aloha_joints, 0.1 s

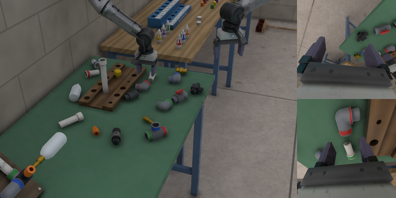R joints 25 41 -89 91 31 -55 96, 268 -224 900, 0 0 -100, -44 -90 0, 59. L joints 44 28 -81 91 49 -78 65, 436 108 1050, 0 0 -100, 0 -100 0, 94. Torso joints 701. Base. Camera 1817 -365 1730, -84 8 -53, 11 99 -3
[0.760, 0.486, -1.416, 1.597, 0.847, -1.357, 1.134, 1.00, 0.430, 0.707, -1.557, 1.583, 0.548, -0.960, 1.675, 0.63, 0.701, 0.000, 0.000, 0.000]

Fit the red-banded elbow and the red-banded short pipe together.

[0.760, 0.487, -1.416, 1.597, 0.847, -1.358, 1.134, 1.00, 0.414, 0.675, -1.557, 1.511, 0.545, -0.920, 1.659, 0.63, 0.701, 0.000, 0.000, 0.000]
